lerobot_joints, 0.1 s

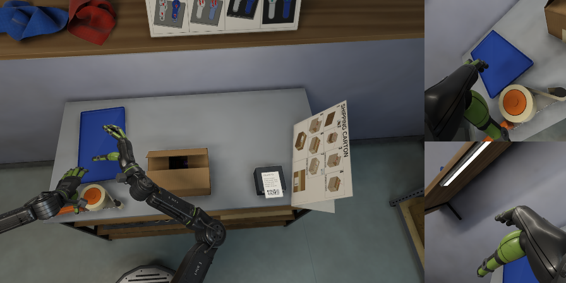R joints 72 33 -51 104 27 -40 116, 607 -18 372, 39 91 -14, 90 -34 28, 96, tips 15 -12 123, 21 102 125, 4 107 125, -13 107 122, -28 104 102. L joints 101 41 -90 113 66 -81 72, 503 118 157, 0 0 -100, -100 5 0, 96, tips 15 37 106, 21 -130 107, 4 -130 108, -12 -131 104, -31 -125 84. Torso joints 375. Base. Camera 168 -369 1237, 44 -3 -90, -6 -100 1
{"right_j1.pos": 72.3, "right_j2.pos": 33.3, "right_j3.pos": -51.5, "right_j4.pos": 103.8, "right_j5.pos": 27.3, "right_j6.pos": -40.1, "right_j7.pos": 116.0, "right_grip.pos": 100, "right_thumb_x.pos": 15.3, "right_thumb_y.pos": -12.0, "right_thumb_z.pos": 122.9, "right_index_x.pos": 20.8, "right_index_y.pos": 102.3, "right_index_z.pos": 125.3, "right_middle_x.pos": 4.0, "right_middle_y.pos": 106.9, "right_middle_z.pos": 125.2, "right_ring_x.pos": -12.7, "right_ring_y.pos": 106.6, "right_ring_z.pos": 121.7, "right_little_x.pos": -28.1, "right_little_y.pos": 104.1, "right_little_z.pos": 102.4, "left_j1.pos": 101.5, "left_j2.pos": 40.5, "left_j3.pos": -90.3, "left_j4.pos": 112.7, "left_j5.pos": 65.6, "left_j6.pos": -80.6, "left_j7.pos": 71.6, "left_grip.pos": 100, "left_thumb_x.pos": 15.1, "left_thumb_y.pos": 36.6, "left_thumb_z.pos": 105.6, "left_index_x.pos": 21.1, "left_index_y.pos": -130.1, "left_index_z.pos": 107.0, "left_middle_x.pos": 4.3, "left_middle_y.pos": -130.4, "left_middle_z.pos": 107.9, "left_ring_x.pos": -12.4, "left_ring_y.pos": -131.0, "left_ring_z.pos": 104.4, "left_little_x.pos": -31.1, "left_little_y.pos": -124.7, "left_little_z.pos": 83.6, "t1.pos": 374.5, "forward.pos": 0.0, "left.pos": 0.0, "turn_left.pos": 0.0}

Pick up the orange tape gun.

{"right_j1.pos": 73.6, "right_j2.pos": 33.3, "right_j3.pos": -51.4, "right_j4.pos": 103.3, "right_j5.pos": 28.7, "right_j6.pos": -40.7, "right_j7.pos": 115.5, "right_grip.pos": 100, "right_thumb_x.pos": 15.5, "right_thumb_y.pos": -12.8, "right_thumb_z.pos": 122.6, "right_index_x.pos": 20.9, "right_index_y.pos": 105.9, "right_index_z.pos": 123.8, "right_middle_x.pos": 3.9, "right_middle_y.pos": 106.7, "right_middle_z.pos": 125.2, "right_ring_x.pos": -12.7, "right_ring_y.pos": 106.6, "right_ring_z.pos": 121.7, "right_little_x.pos": -28.0, "right_little_y.pos": 104.2, "right_little_z.pos": 102.5, "left_j1.pos": 102.5, "left_j2.pos": 40.5, "left_j3.pos": -90.0, "left_j4.pos": 112.3, "left_j5.pos": 66.7, "left_j6.pos": -81.0, "left_j7.pos": 71.1, "left_grip.pos": 100, "left_thumb_x.pos": 15.0, "left_thumb_y.pos": 36.9, "left_thumb_z.pos": 105.2, "left_index_x.pos": 21.2, "left_index_y.pos": -130.1, "left_index_z.pos": 107.1, "left_middle_x.pos": 4.1, "left_middle_y.pos": -129.9, "left_middle_z.pos": 108.6, "left_ring_x.pos": -12.6, "left_ring_y.pos": -131.2, "left_ring_z.pos": 104.2, "left_little_x.pos": -31.5, "left_little_y.pos": -124.8, "left_little_z.pos": 83.7, "t1.pos": 349.6, "forward.pos": 0.0, "left.pos": -0.2, "turn_left.pos": 0.0}
